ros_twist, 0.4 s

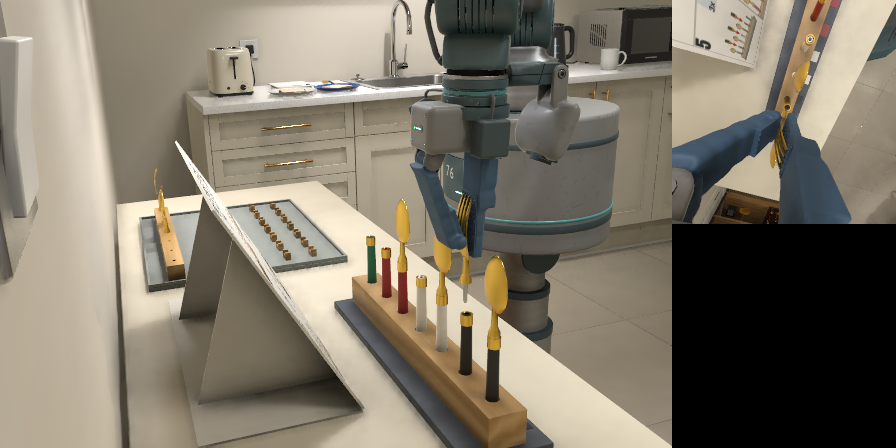R 460 588 207, 4 0 -100, -100 -1 -4, 6. Base. Camera 787 1184 444, -28 -91 -30, -95 31 -4

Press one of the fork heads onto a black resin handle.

twist: {linear: {x: -0.005, y: 0.003, z: -0.004}, angular: {x: 0.00, y: 0.00, z: 0.00}}
gripper: {position: 0.000}
cmd_vel: {linear: {x: 0.000, y: 0.000}, angular: {z: 0.000}}
